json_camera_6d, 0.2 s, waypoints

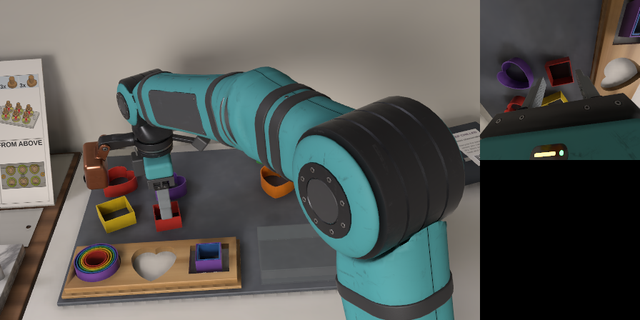R -144 79 1090, 6 82 57, 21 55 -81, 59. Camera 734, -6 -82 -57
{"arm": {"position": [-0.144, 0.079, 1.090], "rotation": [0.977, -0.163, 0.137, 0.205, 0.545, -0.813], "gripper": 0.059}}

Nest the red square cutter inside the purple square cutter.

{"arm": {"position": [-0.143, 0.084, 1.093], "rotation": [0.977, -0.163, 0.137, 0.205, 0.545, -0.813], "gripper": 0.059}}
